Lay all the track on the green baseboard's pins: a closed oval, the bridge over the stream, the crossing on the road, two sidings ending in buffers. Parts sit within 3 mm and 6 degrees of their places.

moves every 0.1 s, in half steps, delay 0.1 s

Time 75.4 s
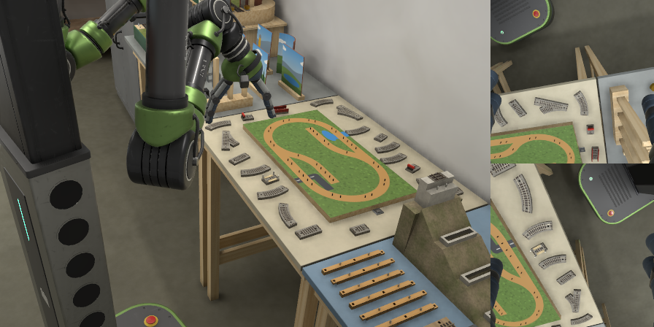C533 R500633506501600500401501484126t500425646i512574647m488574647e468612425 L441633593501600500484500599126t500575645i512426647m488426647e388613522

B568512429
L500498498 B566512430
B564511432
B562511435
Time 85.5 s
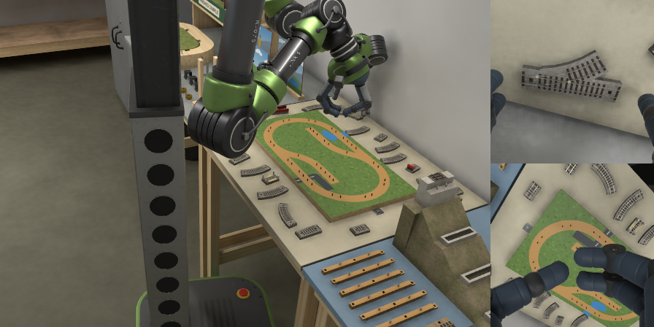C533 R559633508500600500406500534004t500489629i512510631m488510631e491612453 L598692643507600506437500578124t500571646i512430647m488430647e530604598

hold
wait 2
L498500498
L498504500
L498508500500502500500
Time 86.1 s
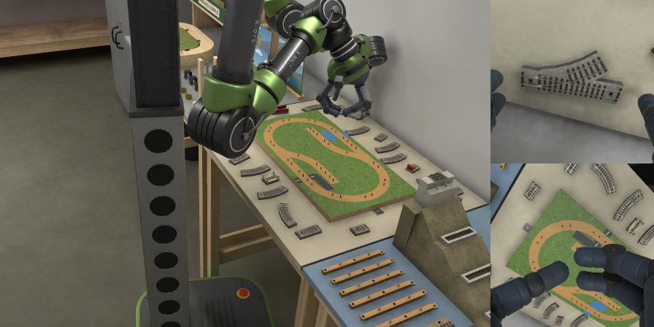C533 R558633508500600500406500534004t500489629i512510631m488510631e491612453 L598693643507600506437500577124t500571646i512430647m488430647e530604598

L498510500
L498512500
L498512500
L498512500
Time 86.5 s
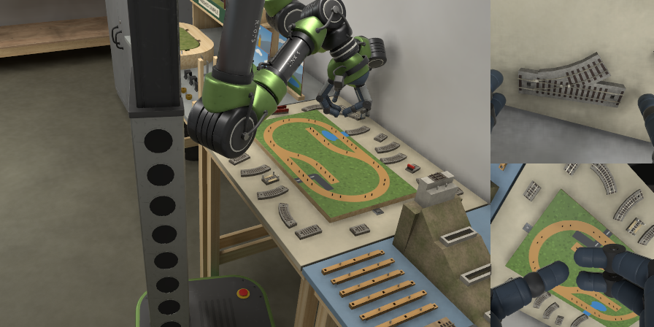C533 R558633508500600500406500534004t500489629i512510631m488510631e491612453 L598695643507600505437500578124t500571646i512430647m488430647e531604598

L498512500
L498512498
L498512498
L498512498
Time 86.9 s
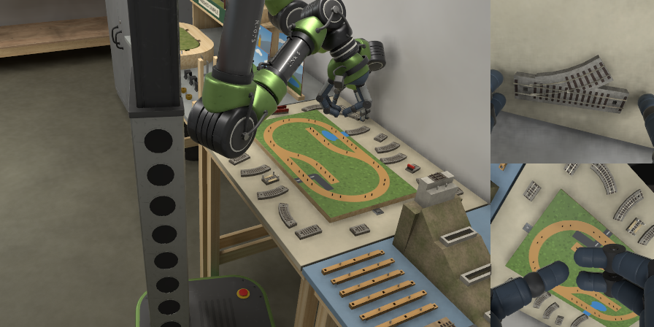C533 R558633508500600500406500534004t500489629i512510631m488510631e491612453 L598697643507600505437500578124t500571646i512430647m488430647e533603599

L498512500
L498498500
hold
Li500501500
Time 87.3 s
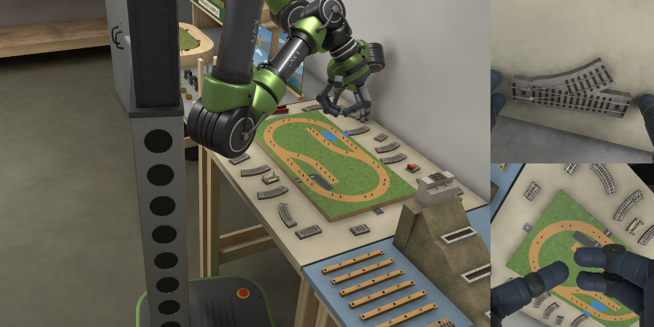C533 R558633508501600500406500534004t500489629i512510631m488510631e491612453 L598698643507600505437501578125t500571646i512429647m488430647e534602600

hold
hold
hold
hold
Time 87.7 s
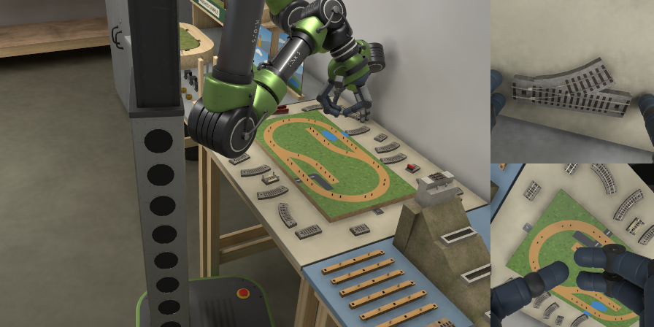C533 R559633508500600500406500534004t500489629i512510631m488510631e491612453 L598698643507600505437500578124t500571646i512430647m488430647e534602599

hold
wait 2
Lt500496500i500505500m500504500
L498500500
L498502500t500496500i500505500m500504500
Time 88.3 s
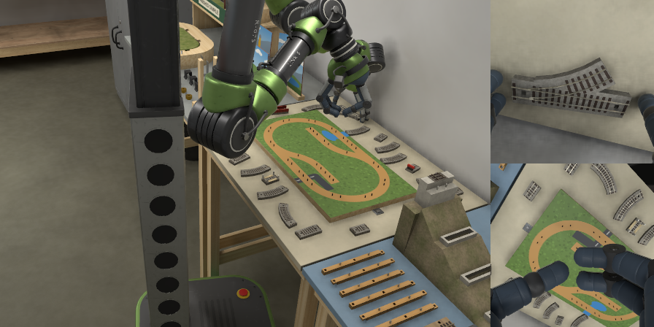C533 R559633508500600500406500534004t500489629i512510631m488510631e491612453 L598698643507600505437500578123t500571646i512431647m488431647e534602599

Lt500496499i500506500m500504499
Lt500496500i500507501m500504500
Lt500496500i500507501m500504500
Lt500495500i500507501m500505500
Lt500495500i500507501
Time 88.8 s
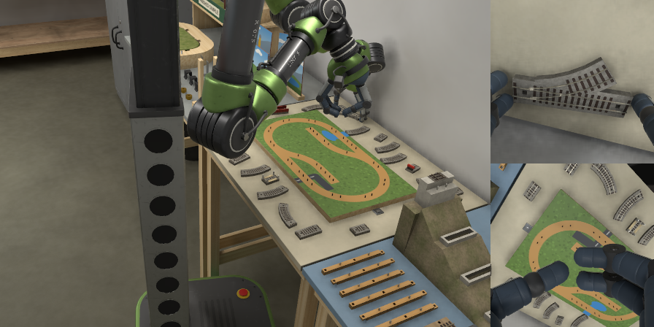C533 R558633508500600500406500534004t500489629i512510631m488510631e491612453 L598698643507600505437501578112t500565645i512435646m488437647e534602600

Lt500501500i500508501m500499500
Lt500501500
Li500508501
hold
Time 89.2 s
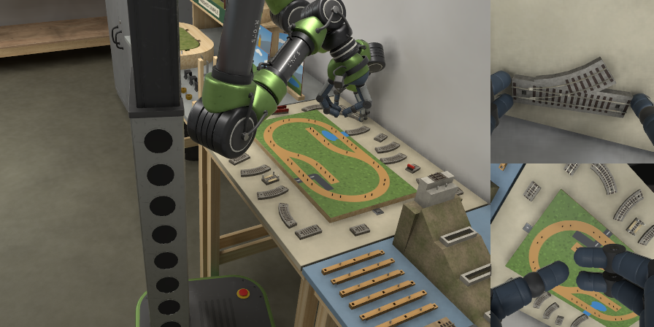C533 R558633508500600500406500534004t500489629i512510631m488510631e491612453 L598698643507600505437501578109t500564645i512438646m488437646e534602600

Li500508501
L496500499
L496494499i500508501
L496486499t500498500i500503501m500501500
L496470497t500493501i500504501m500504500
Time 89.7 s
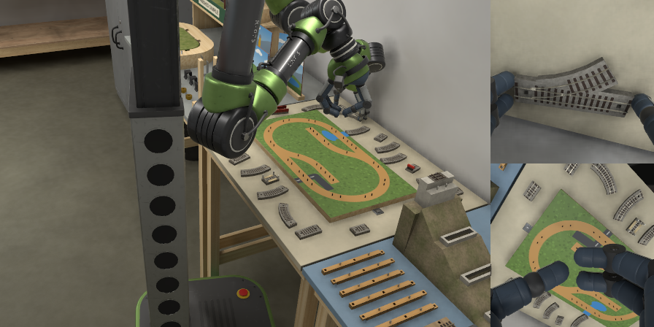C533 R559633508500600500406500534004t500489629i512510631m488510631e491612453 L598698643507600505437501578108t500565645i512442646m488437647e534602599

L499456496m500504501
L497440481i500506501m500504501
L497434461500502500500t500494501
L495442432500504500500i500507501
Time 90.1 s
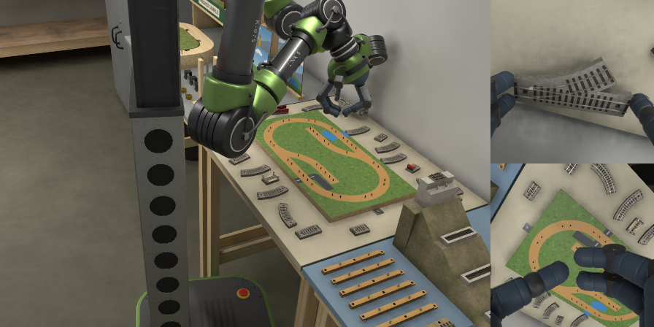C533 R558633508500600500406500534004t500489629i512510631m488510631e491612453 L598690642507600506437500578105t500562645i512441646m488439647e530605598

L496458408500506500500
L494478383500506502500
L494490367500508502500
L494498357500508502500
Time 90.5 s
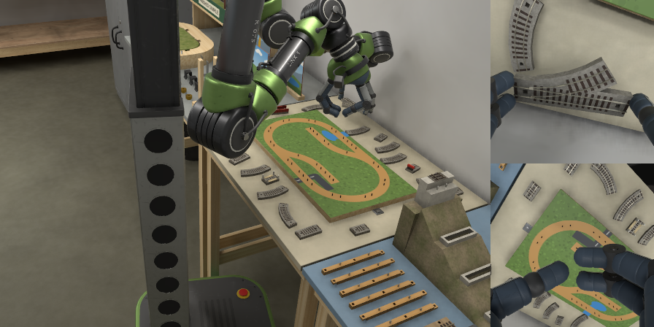C533 R558633508500600500406500534004t500489629i512510631m488510631e491612453 L598684628507600506439500580105t500562645i512441646m488439647e523609591

L494500355500508500500
L493500355498508500500
L493500355498508500500
L493502355498508500500
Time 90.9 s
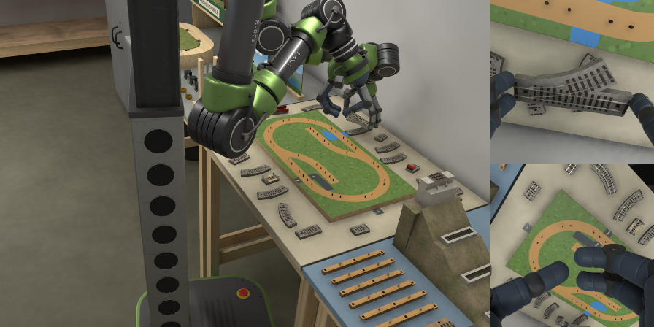C533 R559633508500600500406500534004t500489629i512510631m488510631e491612453 L597683600507600506444499583105t500562645i512441646m488439647e518611583

L492506357498508500500
L494516371498508500500
L495526389
L496530418500506500500
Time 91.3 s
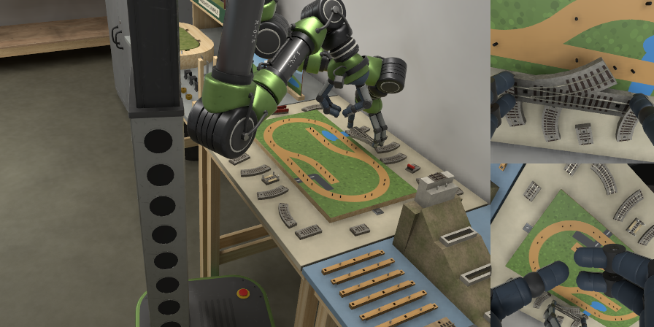C533 R558633508500600500406500534004t500489629i512510631m488510631e491612453 L596685578507600505447499585105t500562645i512441646m488439647e518610576

L496526440
L496516467
hold
L498500498
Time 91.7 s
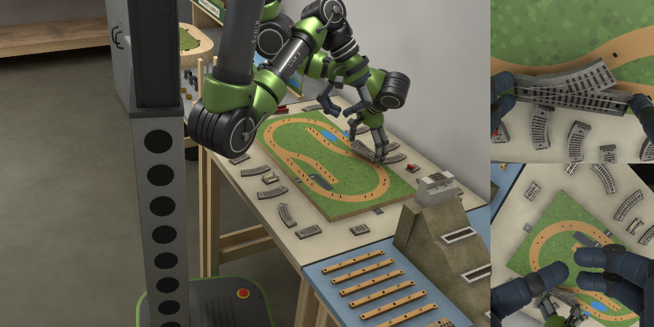C533 R559633508500600500406500534004t500489629i512510631m488510631e491612453 L595690566507600506450499586105t500562645i512441646m488439647e521609572

L500498502498500500500
hold
hold
L498504502498502498500
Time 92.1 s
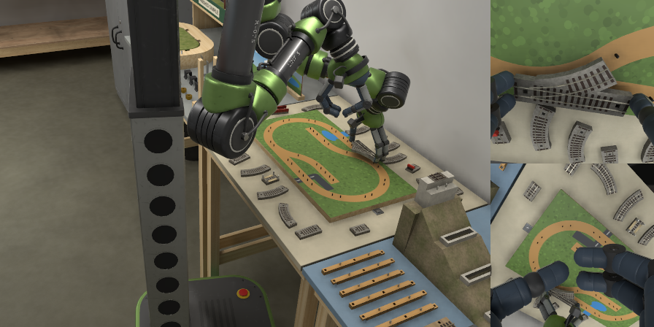C533 R558633508500600500406500534004t500489629i512510631m488510631e491612453 L595690566507600505450500586105t500562645i512441646m488439647e521609572

L496508501499502496500
L496512501499502496500
L496510501499500496500
L496510501
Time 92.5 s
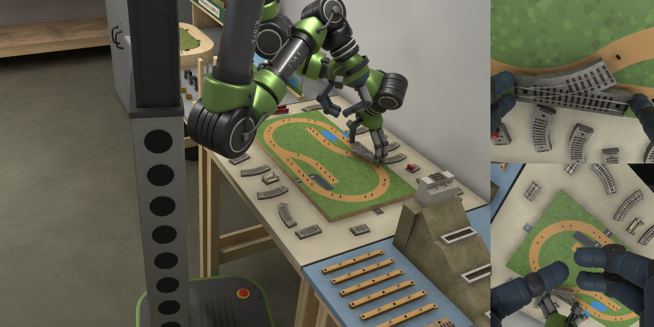C533 R559633508500600500406500534004t500489629i512510631m488510631e491612453 L595691566509599504451501587105t500562645i512441646m488439647e520610573

L498510502
L498508500
L498506500
L498504500
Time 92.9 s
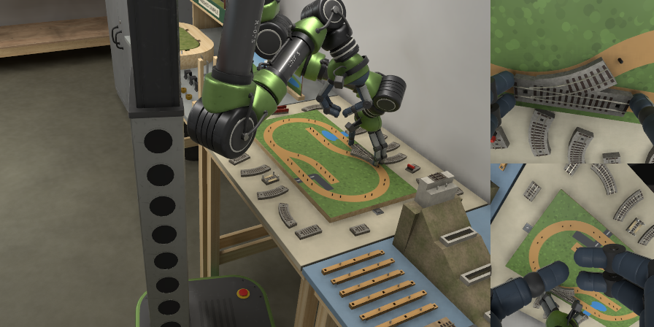C533 R559633508500600500406500534004t500489629i512510631m488510631e491612453 L595693566510599504450502587105t500562645i512441646m488439647e520610573

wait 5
L497500504
hold
hold
hold
L500498502t500496501i500505500m500502500
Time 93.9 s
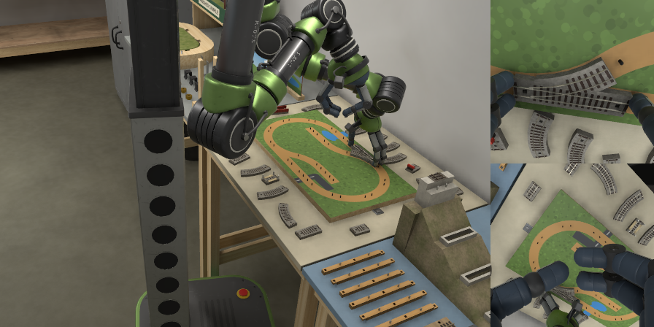C533 R558633508500600500406500534004t500489629i512510631m488510631e491612453 L595693566510599504450502587105t500562645i512441646m488439647e520609573

L500496502t500499500i500502500m500501500
L500490502t500501500i500499500m500499500
L498482502t500503500i500498500m500498500
L498470502t500504500i500497500m500496500
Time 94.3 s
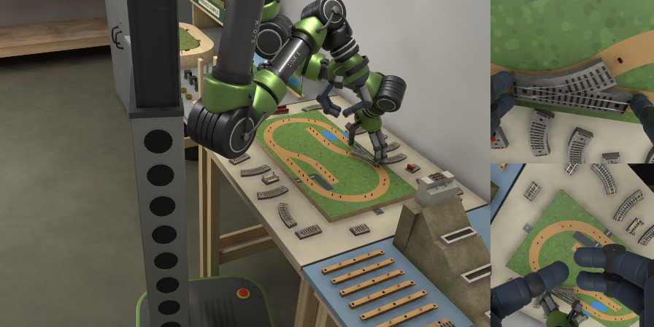C533 R559633508500600500406500534004t500489629i512510631m488510631e491612453 L595693566510599504450502587107t500563645i512439646m488438647e520610573

L498462500t500504500i500496500m500495500
L498460500t500504500i500494500
L498464500i500495501
L498476500
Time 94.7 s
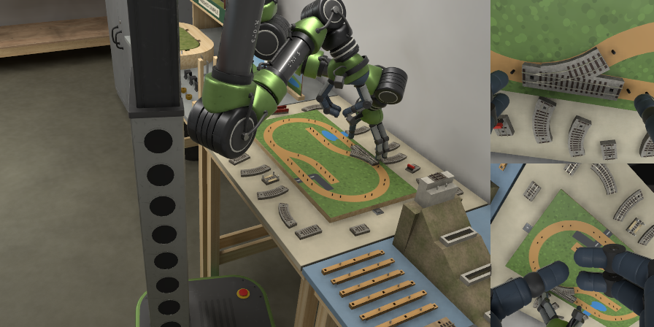C533 R558633508500600500406500534004t500489629i512510631m488510631e491612453 L595687566510599504450502587117t500568645i512434646m488433647e518610573

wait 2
Li500501500
hold
L498498502t500494501i500504500m500504500
L499496508t500487501i500511500m500512500
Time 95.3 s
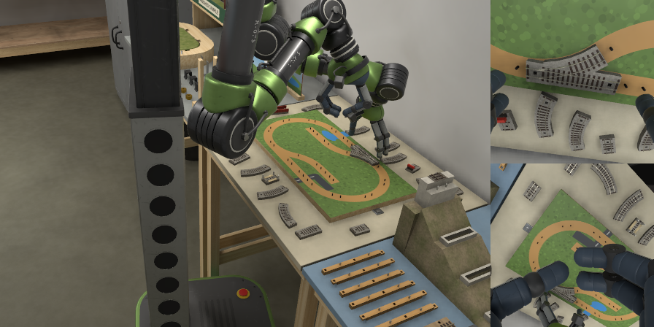C533 R559633508500600500406500534004t500489629i512510631m488510631e491612453 L595685566510599504450502587119t500569645i512433647m488433647e517610574

L500494514t500487500i500512500
L500496524500502502500t500489500i500511500m500511500
L502496533t500489500i500511500m500512500
L503498541499502504500t500488498i500511500m500512500
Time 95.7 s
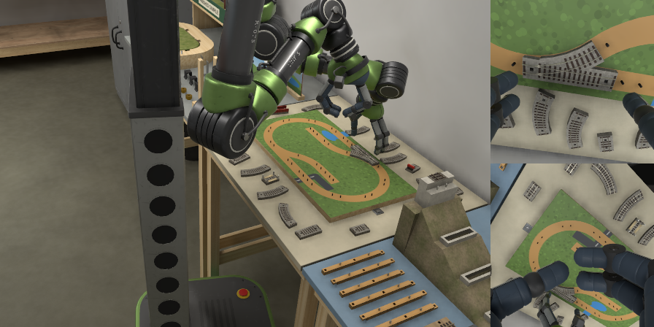C533 R558633508500600500406500534004t500489629i512510631m488510631e491612453 L595684568510599504450502587096t500556646i512443647m488443647e517611574

L504498545t500489494i500511496m500512495
L504498547499500504500t500488488i500512491m500512489
L504498549t500487486i500513485m500513485
L503498551499502504500t500488489i500512487m500511488
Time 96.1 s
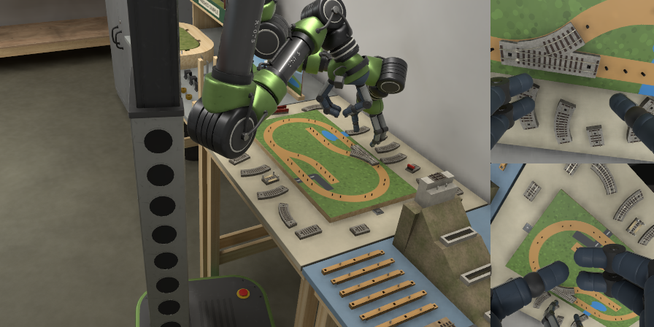C533 R559633508500600500406500534004t500489629i512510631m488510631e491612453 L596684576508600503451501587064t500541640i512459643m488461642e518611576

L503500551t500490494i500510492m500509493
L506500550499502504500t500500499i500499501m500499500
L506500550t500497500i500504500m500503500
L504498549499500504500t500498499i500502499m500502499
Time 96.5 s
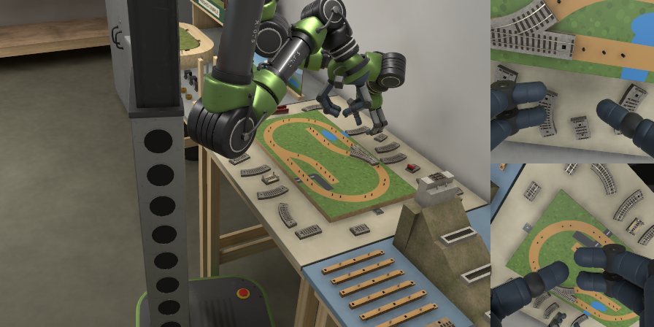C533 R558633508500600500406500534004t500489629i512510631m488510631e491612453 L597684585506600502452501588040t500529630i512471631m488472631e519610578

L504498549t500495498i500504497m500504498
L506498550501502504500t500499500i500501499m500501500
L506500550i500501500m500501501
L504500549499502504500
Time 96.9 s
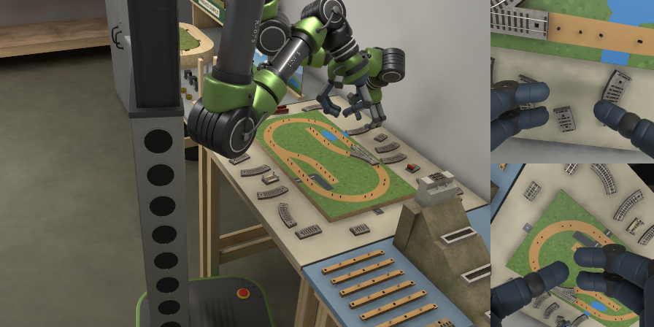C533 R559633508500600500406500534004t500489629i512510631m488510631e491612453 L598684593503600502452500588035t500526629i512474630m488474630e520610581

L504500549m500501500
L504502549499502504500
L504510549
L502528545501502504500
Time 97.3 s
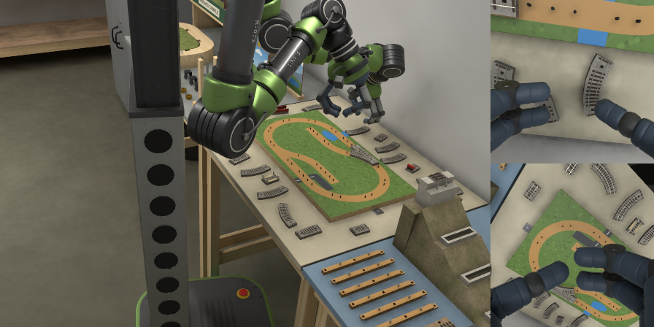C533 R559633508500600500406500534004t500489629i512510631m488510631e491612453 L599684601501600501453500588036t500527630i512474631m488474631e523609583

L501546539
L501552529500500502500
L501546518
L500530510
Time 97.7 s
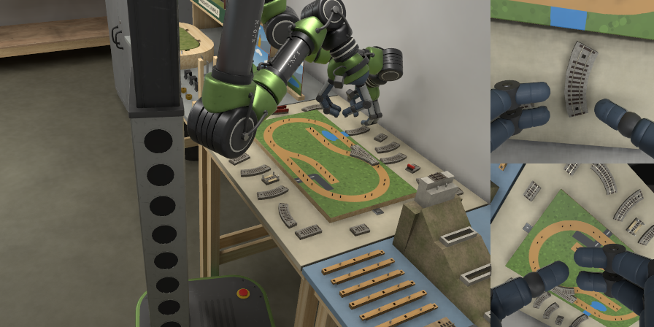C533 R558633508500600500406500534004t500489629i512510631m488510631e491612453 L600691609499600501454498589036t500527630i512474631m488474631e528607586

hold
hold
hold
hold
hold
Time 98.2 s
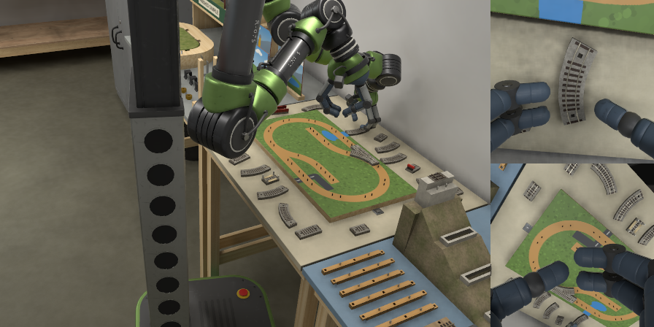C533 R558633508500600500406500534004t500489629i512510631m488510631e490612453 L600695610499600501454499589036t500527630i512474631m488474631e530606586

L496510497
L496520497
L496528497
L498524498
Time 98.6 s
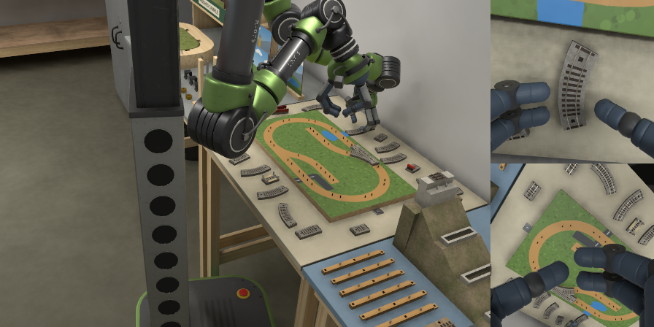C533 R558633508500600500406500534004t500489629i512510631m488510631e491612453 L600697610499600501454498589036t500527630i512474631m488474631e530606586

L498518498
L498512498
L498506500
hold
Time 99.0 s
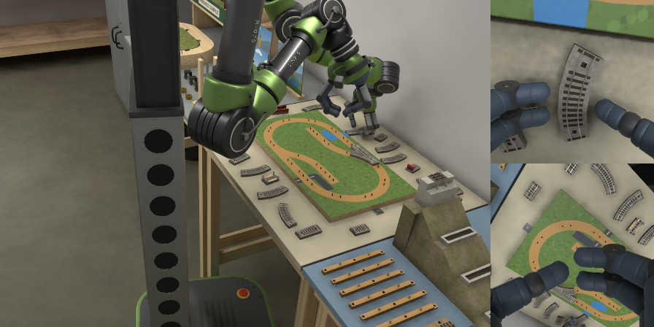C533 R559633508500600500406500534004t500489629i512510631m488510631e491612453 L600700610499600501454499589036t500527630i512474631m488474631e533604586

hold
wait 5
Lt500495500i500505500m500505500
hold
Lt500495500i500505500m500505500
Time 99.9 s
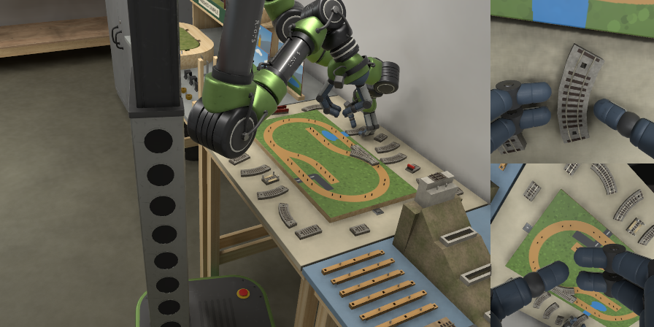C533 R558633508500600500406500534004t500489629i512510631m488510631e491612453 L600701610499600501454499589034t500526630i512475631m488475631e533604586

Lt500495500i500505500m500505500
Lt500495500i500505500m500505500
Lt500495500i500505500m500505500
Lt500495500i500505500m500505500
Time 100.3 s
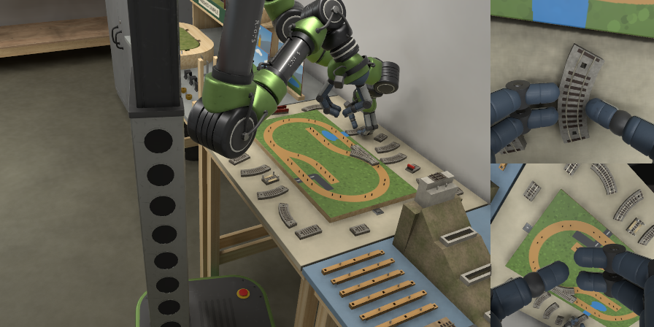C533 R558633508500600500406500534004t500489629i512510631m488510631e491612453 L600701610499600501454499589021t500520630i512481631m488482631e533604586

Lt500499500i500505500m500501500
Lt500499499i500501499m500501499
Lt500496497i500502498m500503498
L498500500t500493496i500504497m500505497
hold
L498496498
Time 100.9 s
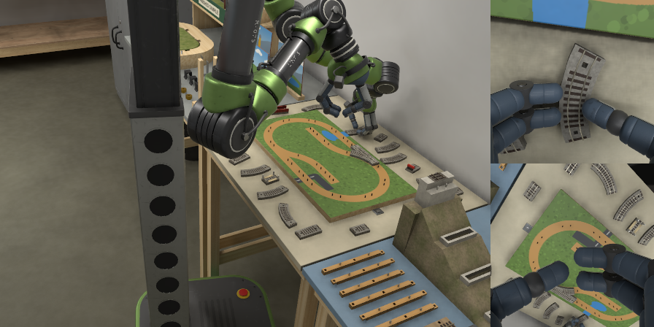C533 R558633508500600500406500534004t500489629i512510631m488510631e491612453 L600701610499600501454498589016t500517629i512484631m488484631e533604586

L498488498
L498476500
L498462500
L493450495503496492500
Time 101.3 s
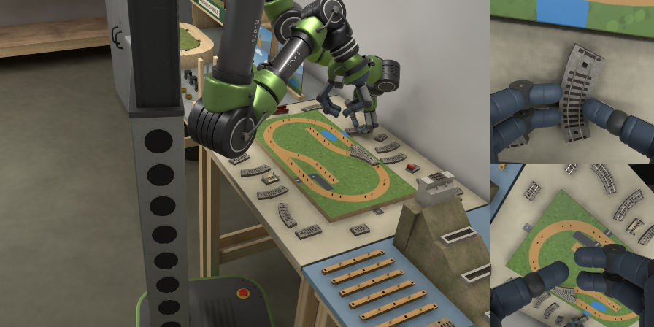C533 R559633508500600500406500534004t500489629i512510631m488510631e491612453 L600698610499600501454499589016t500517629i512484631m488484631e532605586

L482440485506486479500
L467440470504470466500
L451450455501452462500
L437464440492436464500
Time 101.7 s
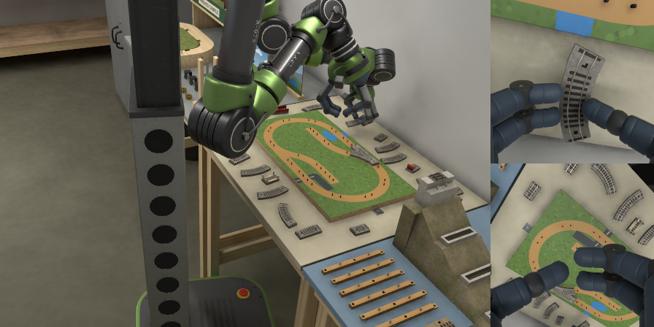C533 R559633508500600500406500534004t500489629i512510631m488510631e491612453 L598689607512599504445503583016t500517629i512484631m488484631e520610585

L427480429485424471500
L422490422475418478500
L421496419470414485500
L421498417467414490500
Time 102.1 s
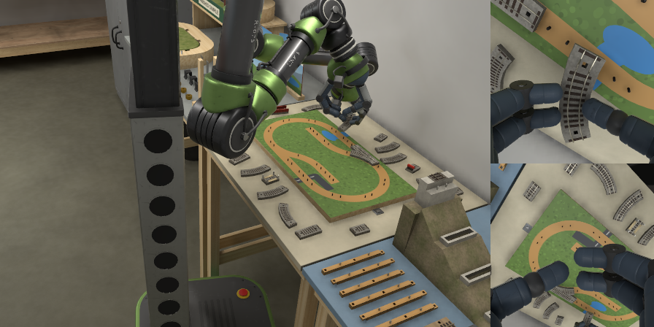C533 R558633508500600500406500534004t500489629i512510631m488510631e491612453 L586685594527596504416522550016t500517629i512484631m488484631e502615582

L421500417464414496500
L419500417464414500500
L419500417462414506500
L421502417464414510500
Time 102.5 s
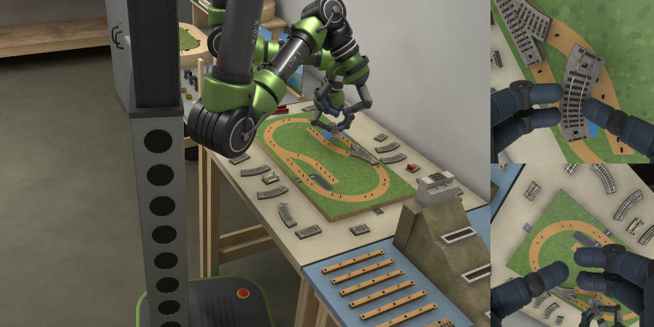C533 R559633508500600500406500534004t500489629i512510631m488510631e491612454 L572685580530596500405530497016t500517629i512484631m488484631e489615582

L421506417465414516500
L426514422470420521500
L435522430476428524500
L449530443487440530500
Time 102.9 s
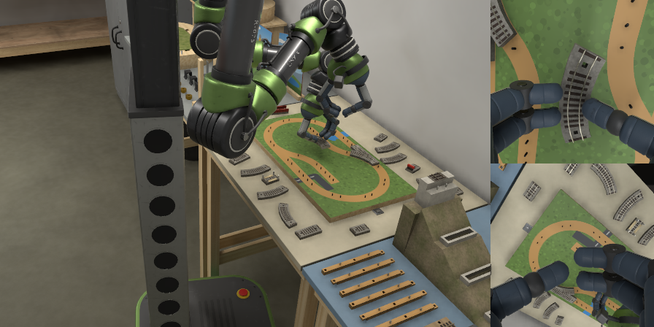C533 R558633508500600500406500534004t500489629i512510631m488510631e491612454 L559686566522597495417516447016t500517629i512484631m488484631e478615583

L465534457501454541500
L478528472507470540500
L492516486505486527500
hold
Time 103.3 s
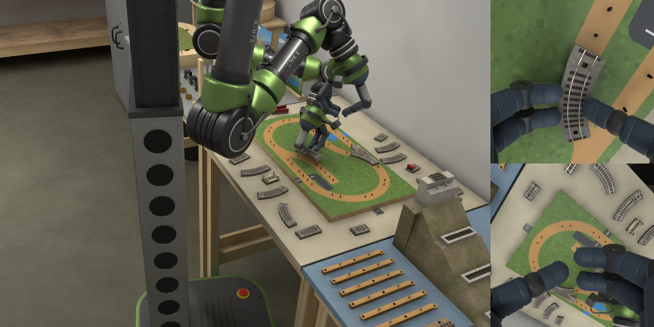C533 R558633508501600500406500534004t500489629i512510631m488510631e491612454 L553691559501600498432500427016t500517629i512484631m488484631e480615583

hold
L496498499
hold
L498502500
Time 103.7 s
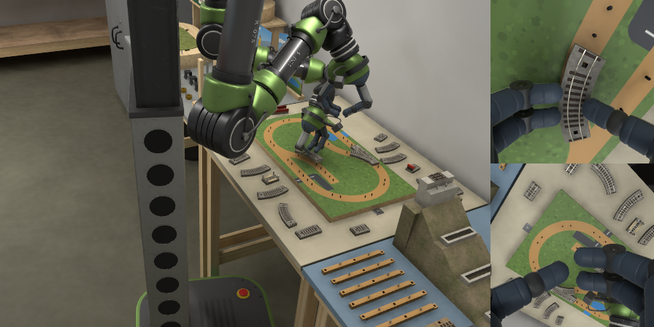C533 R558633508500600500406500534004t500489629i512510631m488510631e491612454 L552692559498600498433498426016t500517629i512484631m488484631e482615583

L500510500
L500514500
L498514500
L498510500
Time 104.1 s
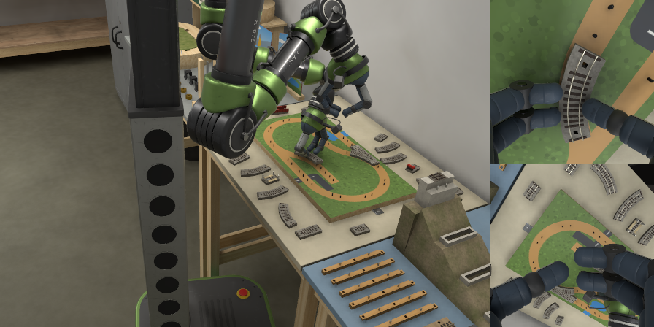C533 R558633508500600500406500534004t500489629i512510631m488510631e491612454 L552694559498600498433498426016t500517629i512484631m488484631e483615583

L498510502
L498510502
L498508502
L498506500
